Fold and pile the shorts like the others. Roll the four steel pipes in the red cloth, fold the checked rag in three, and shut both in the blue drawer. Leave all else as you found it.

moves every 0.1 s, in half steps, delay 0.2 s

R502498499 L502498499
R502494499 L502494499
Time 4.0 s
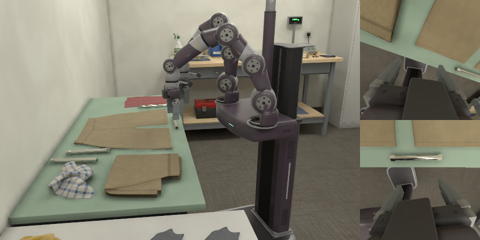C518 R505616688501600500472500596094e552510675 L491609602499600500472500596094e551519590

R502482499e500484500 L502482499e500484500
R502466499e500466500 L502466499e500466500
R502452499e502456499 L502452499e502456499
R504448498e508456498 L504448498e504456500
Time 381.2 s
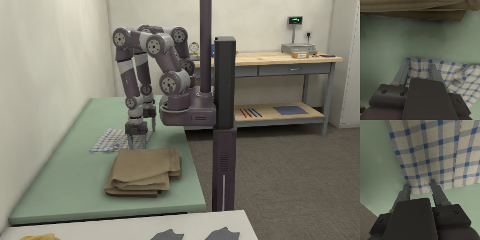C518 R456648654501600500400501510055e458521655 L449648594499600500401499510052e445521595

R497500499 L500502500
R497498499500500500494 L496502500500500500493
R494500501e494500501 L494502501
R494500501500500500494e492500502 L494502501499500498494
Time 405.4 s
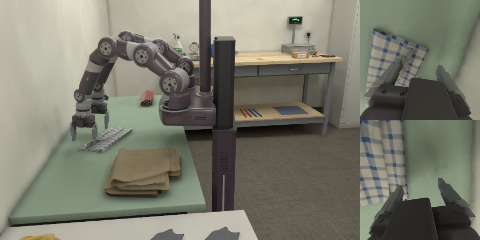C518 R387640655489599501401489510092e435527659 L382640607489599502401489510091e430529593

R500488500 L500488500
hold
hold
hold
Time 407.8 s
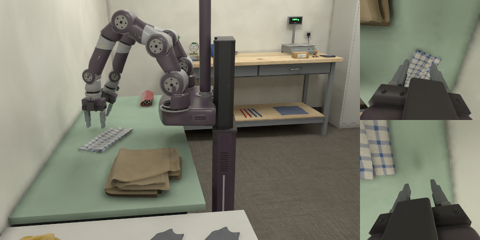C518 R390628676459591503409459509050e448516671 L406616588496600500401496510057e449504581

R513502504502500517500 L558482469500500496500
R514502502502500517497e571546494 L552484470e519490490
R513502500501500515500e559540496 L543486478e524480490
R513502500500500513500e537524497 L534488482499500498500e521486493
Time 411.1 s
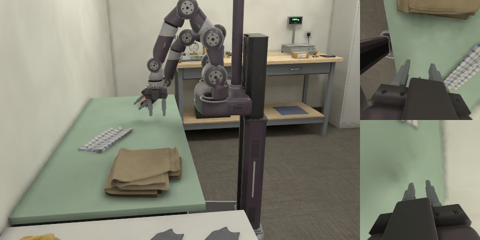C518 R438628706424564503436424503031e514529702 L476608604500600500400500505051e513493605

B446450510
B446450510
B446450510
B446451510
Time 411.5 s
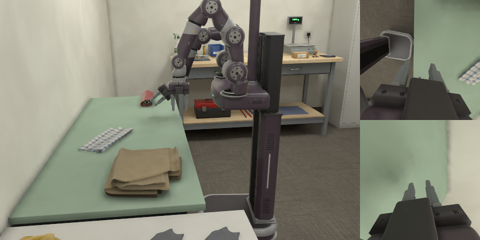C518 R460628723423564501436423501031e536529721 L502608623500600499400500502051e539493625

B447451510
B448452510
B450454510
B452456509
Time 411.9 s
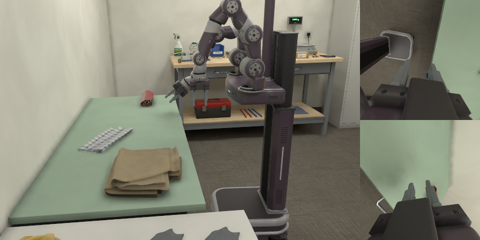C518 R482628740424564499436424499031e558529741 L527608641500600500400500499051e563493645

B455459508
B458461508
B460464508
B463467507
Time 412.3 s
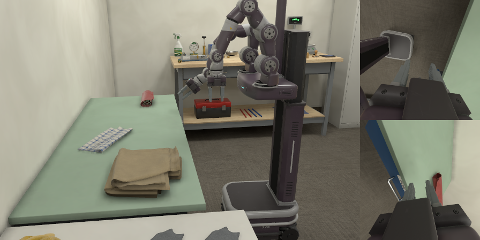C518 R501628757424564496436423497031e577529759 L548608659500600499400500496051e585493663

B467470506
B472474505
B476478505
B480482504
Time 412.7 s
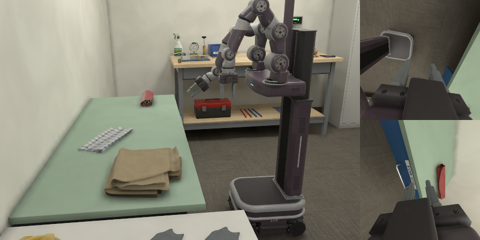C518 R516628769424564495436423496031e591529774 L565608673500600499400500494051e601493678

B485486503
B490491502
B494495501
hold
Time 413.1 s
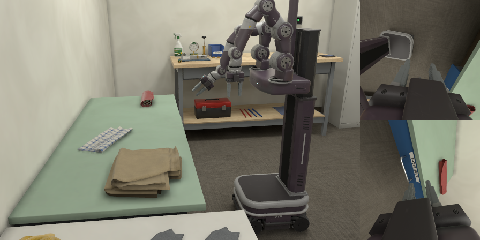C518 R523628777424564494436423495031e599529782 L574608681500600499400500493051e610493686

hold
hold
hold
hold
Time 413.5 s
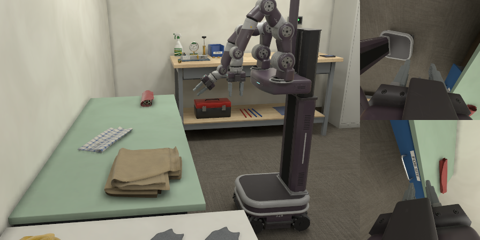C518 R524628778424564494436423495031e600529783 L575608682500600499400500493051e612493687

R503502501
R504508500e490506498
R506518499e480508497
R508526498e470510495 Le499498498
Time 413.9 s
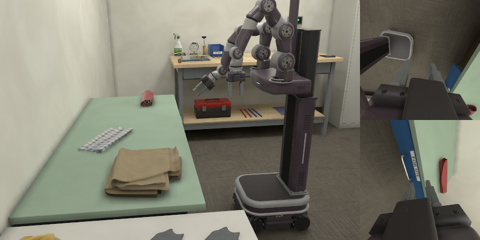C518 R524628778424564494436424495031e600530783 L575608682500600499400500493051e612493687

R509532500e469518496
R511538499e469524496
R511542499e466528495
R512544498e466532495
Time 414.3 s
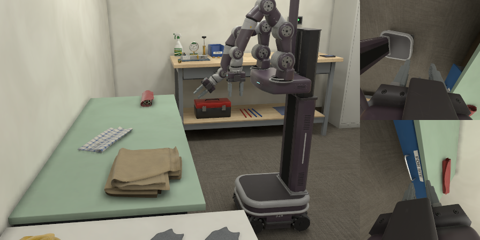C518 R526634777424564494436424495031e595532783 L575608682500600499400500493051e611492687

R512544498e466534495
R509542500e465534493
R507538501e465534493
R504536500e478534496 Le498500501
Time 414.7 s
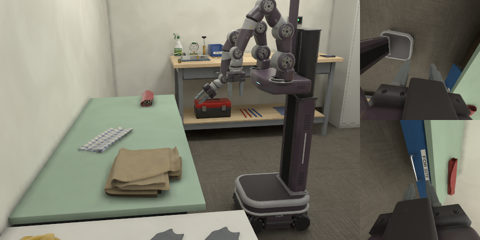C518 R528643777424565494436424495031e587539782 L575608682500600499400500493051e612493687

R499534498
R493532499
R486530498
R478532498500502500500
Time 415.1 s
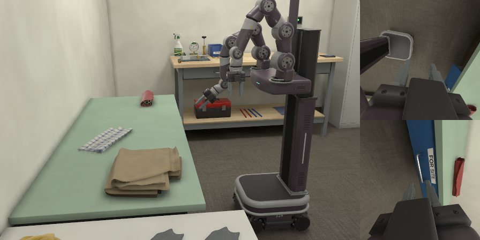C518 R528652777424564494436424495031e582546781 L575608682500600499400500493051e612493687

R474532498
R472530499
R474526498
R476520497
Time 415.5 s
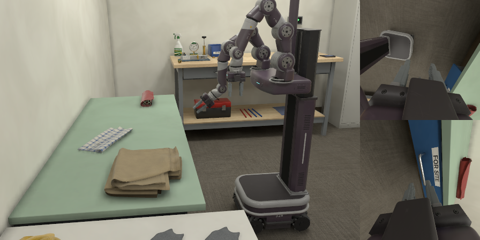C518 R523659776424564494436423495031e578554780 L575608682500600499400500493051e612493687

R481514499
R488508499
hold
R500498500
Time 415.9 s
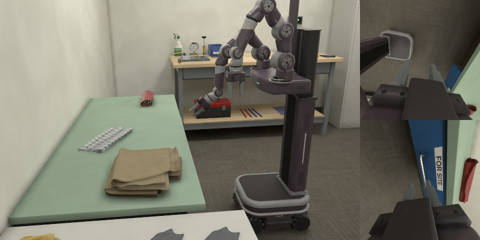C518 R517665776424564494436423495031e576560780 L575608682500600499400500493051e612493687

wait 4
R500498500
hold
hold
hold
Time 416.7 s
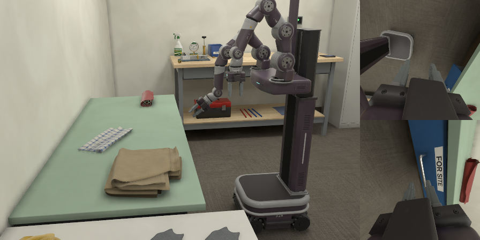C518 R517665776424564494436424495031e576560780 L575608682500600499400500493051e612493687

R498498501
R494500501
R488504502
R484506504
R479506504
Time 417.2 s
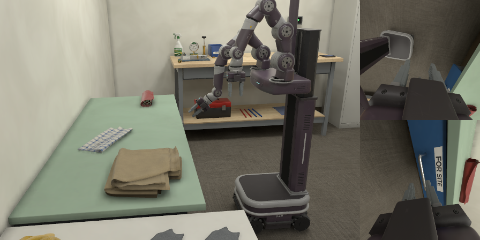C518 R516665776424564494436423495031e575561780 L575608682500600499400500493051e612493687

R477506503
R474510502
R474510502
R479508502
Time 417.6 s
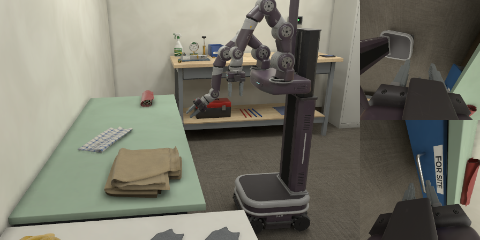C518 R511667777424564494436424495031e574563781 L575608682500600499400500493051e612493687

R480508501
R481510499
R481510499
R483510498
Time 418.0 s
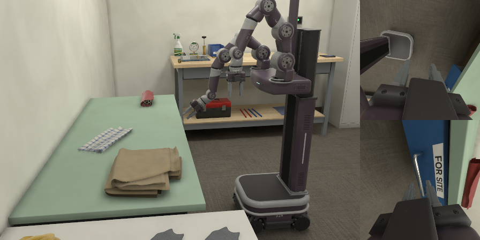C518 R506670777424564494436424495031e572567782 L575608682500600499400500493051e612493687

R484512499
R484514499
R484514499
R486512498
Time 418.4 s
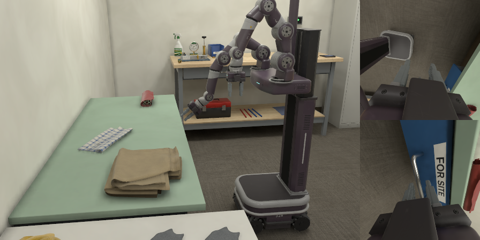C518 R501673777424564494436424495031e570571781 L575608682500600499400500493051e612493687

R490510498
R493506499
R497504499
R497500499
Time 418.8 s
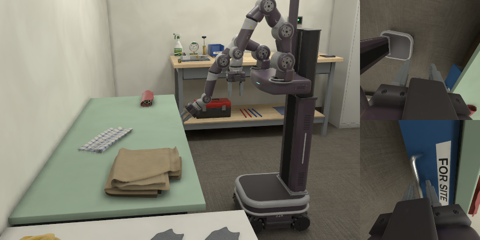C518 R498676777424564494436423495031e569575781 L575608682500600499400500493051e612493687

hold
hold
hold
R503498501498500501490
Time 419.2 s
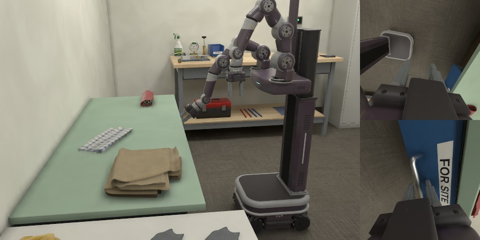C518 R497677776424564494436424495031e569576781 L575608682500600499400500493051e612493687

hold
hold
hold
R500498500500500500490
hold
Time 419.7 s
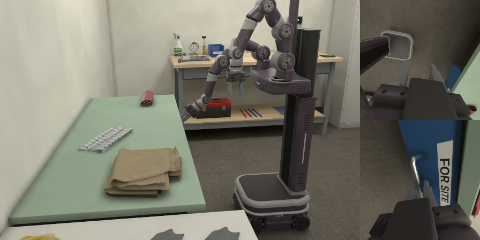C518 R497677776424564494436423496021e569576781 L575608682500600499400500493051e612493687

hold
hold
R500496500500500500494
R500496500501500502494
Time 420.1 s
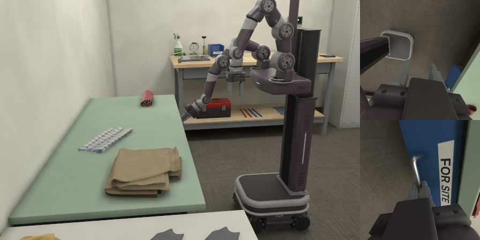C518 R497677776424564494436424495013e569576781 L575608682500600499400500493051e612493687

R500496500498500501494
hold
hold
R502496499
R504496500
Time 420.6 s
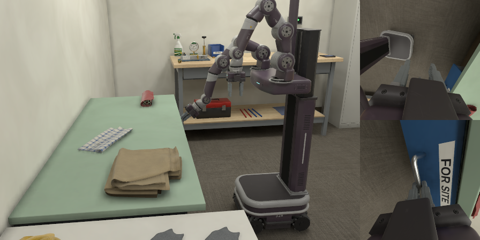C518 R497677776424564494436424494012e569576781 L575608682500600499400500493051e612493687

R509496500
R514496502
R519496501
R524496503
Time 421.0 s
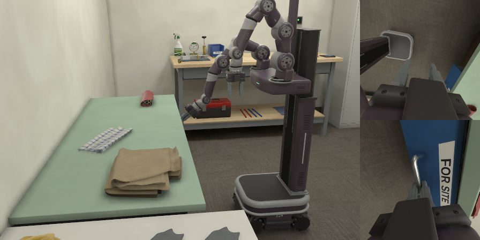C518 R497677776424564494436423494012e569576782 L575608682500600499400500493051e612493687

R530496502
R535496502
R538496503
R538498503
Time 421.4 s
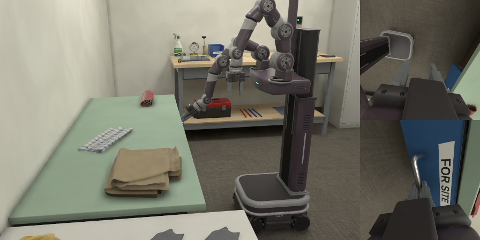C518 R499677777423564493437423494012e570575782 L575608682500600499400500493051e612492687

R542498503
R547498503
R549498504
R554500503
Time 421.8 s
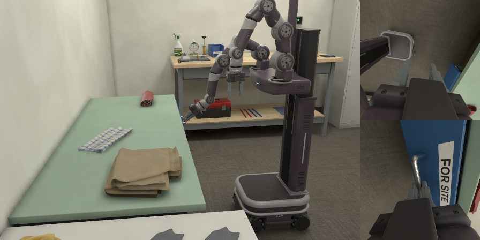C518 R504676777423563493437423494012e571574782 L575608682500600499400500493051e612492687

R556500504
R559502505
R561502504
R564502505
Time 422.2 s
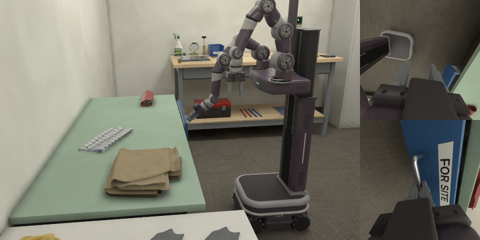C518 R512676778423563493437422494012e573572782 L575608682500600499400500493051e612492687

R564504505
R565504504
R567504503
R567506503
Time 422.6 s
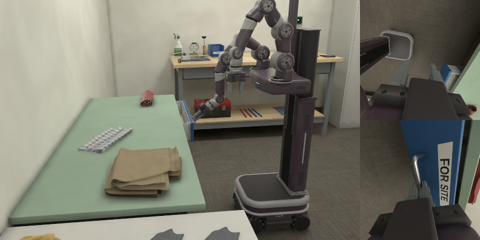C518 R521676779422563493438422494012e575571783 L575608682500600499400500493051e612492687

R565506504
R565506504
R564506502
R563506503
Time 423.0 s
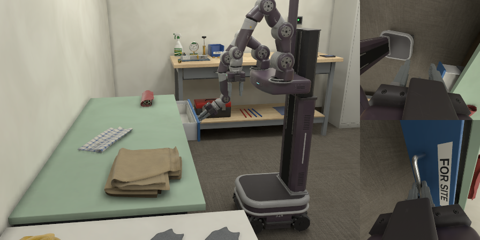C518 R531676779422563493438422494012e578570783 L575608682500600499400500493051e612492687

R562506502e504504498
R559508501
R556508500
R555508501499502494500e501508497
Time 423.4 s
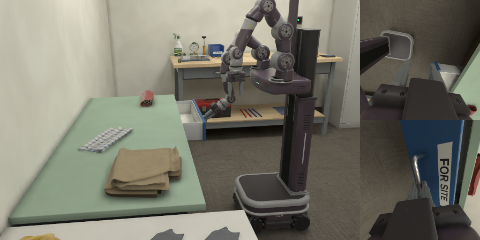C518 R540676780422562494438422494012e580571784 L575608682500600499400500493051e612492687

R552508500e496508497
R547508500e497508499
R542508498
R538508498
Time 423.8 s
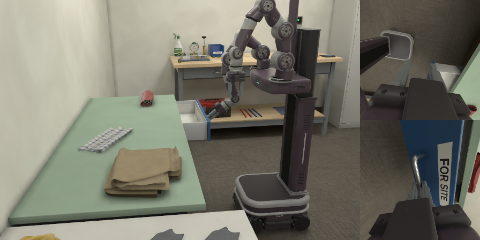C518 R546675781422562494438422494012e579572784 L575608682500600499400500493051e611492687

R533508499
R530508498
hold
hold
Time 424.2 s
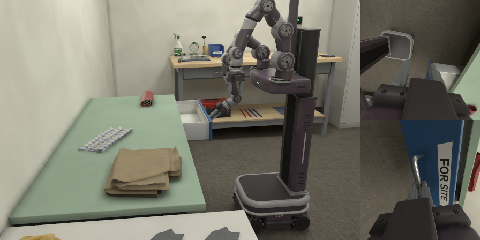C518 R549675781422562494438422494012e580572784 L575608682500600499400500493051e611492687

hold
R517506498
R510502497
R503500496
R495496496496500497510
R494496497
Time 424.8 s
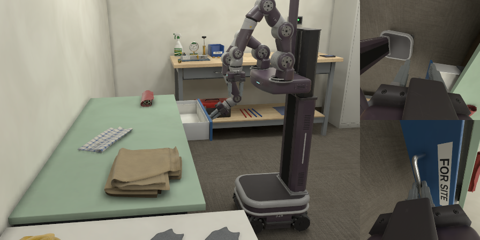C518 R549675781423563495437422494012e579572784 L575608682500600499400500493051e611492687

hold
R502500499499500498500
hold
R502500499500500496500
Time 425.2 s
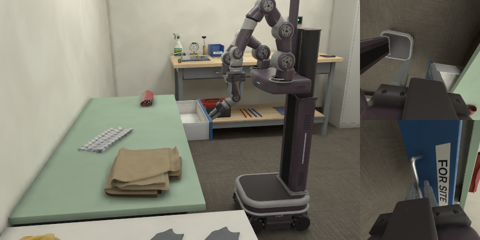C518 R548675781423564494436423495022e579571784 L575608681500600499400500493051e611492687

R500502500500500491503
R498504501500500487500
R498506501501500484500
R497506499501500481500
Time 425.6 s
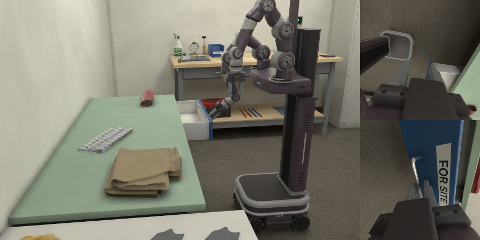C518 R548676781426566494434425495025e578570784 L575608682500600499400500493051e611492687

R497506499501500481500
R499504498502500486500
R500502500502500490500
hold
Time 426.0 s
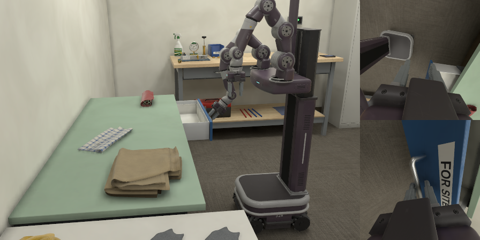C518 R547677781435576494425435495025e576565783 L575608682500600499400500493051e611492687

R500498500
hold
R500498500500500500491
hold
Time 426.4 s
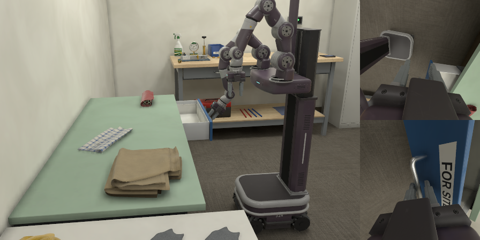C518 R547678781438579495422438494025e575564783 L575608682500600499400500493051e611492687

hold
hold
R500496500500500500492
hold
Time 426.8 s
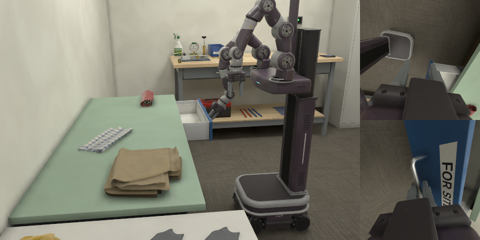C518 R547678780439579495421438494017e575564783 L575608682500600499400500493051e611492687

R496494500
hold
R496494500499502503494
hold
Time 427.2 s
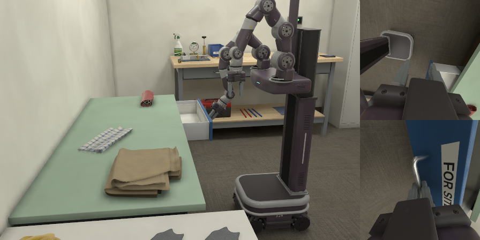C518 R547678781439579495421439493012e575564783 L575608682500600499400500493051e611492687

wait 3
R497494499
R500494500
R503494501
R507494501
R512494501
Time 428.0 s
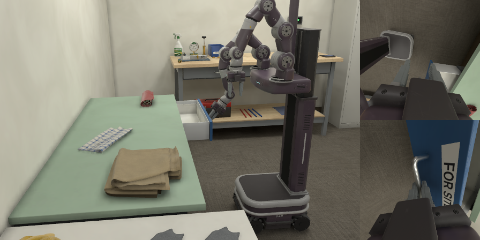C518 R547678781439579495421439492012e575564783 L575608682500600499400500493051e611492687

R516494501
R519494501
R522496502
R523496501
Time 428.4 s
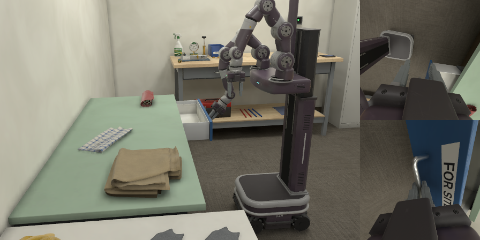C518 R547678781438578495422438493012e576564783 L575608682500600499400500493051e611492687

R524496503
hold
hold
hold
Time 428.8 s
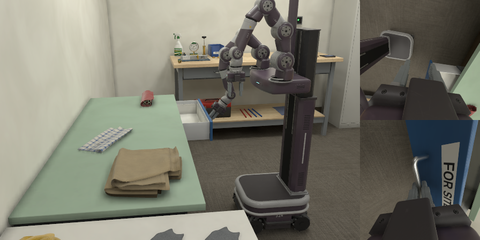C518 R548678781437578495423437493012e576565783 L575608682500600499400500493051e612492687

R522496502
R523496501
R526496502
R529496503
hold
R526496502
